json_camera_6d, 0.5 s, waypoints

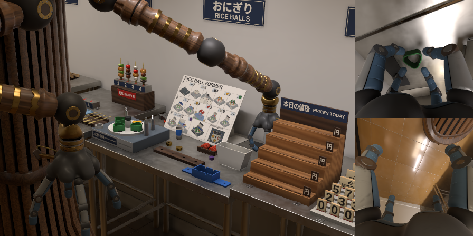R -265 244 1261, -1 95 33, 92 -12 37, 195, tips 0 -110 179, 109 0 179, 0 109 179, -109 0 179. L 403 140 2183, -1 94 33, -25 31 -92, 70, tips 0 45 179, 45 0 179, 0 -44 179, -45 0 179. Base. Camera 883, 1 -95 -33
{"right": {"position": [-0.265, 0.244, 1.261], "rotation": [-0.387, -0.303, 0.871, 0.922, -0.118, 0.369], "gripper": 0.195, "thumb": [0.000, -0.110, 0.179], "index": [0.109, 0.000, 0.179], "middle": [0.000, 0.109, 0.179], "ring": [-0.109, 0.000, 0.179]}, "left": {"position": [0.403, 0.140, 2.183], "rotation": [0.968, 0.093, -0.234, -0.252, 0.314, -0.915], "gripper": 0.070, "thumb": [0.000, 0.045, 0.179], "index": [0.045, 0.000, 0.179], "middle": [0.000, -0.044, 0.179], "ring": [-0.045, 0.000, 0.179]}, "base": [0.000, 0.000, 0.000]}

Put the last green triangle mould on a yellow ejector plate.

{"right": {"position": [-0.265, 0.244, 1.262], "rotation": [-0.387, -0.303, 0.871, 0.922, -0.118, 0.369], "gripper": 0.195, "thumb": [0.000, -0.110, 0.179], "index": [0.109, 0.000, 0.179], "middle": [0.000, 0.109, 0.179], "ring": [-0.109, 0.000, 0.179]}, "left": {"position": [0.404, 0.150, 2.187], "rotation": [0.968, 0.090, -0.235, -0.251, 0.315, -0.915], "gripper": 0.053, "thumb": [0.000, 0.036, 0.179], "index": [0.035, 0.000, 0.179], "middle": [0.000, -0.035, 0.179], "ring": [-0.035, 0.000, 0.179]}, "base": [0.000, 0.000, 0.000]}
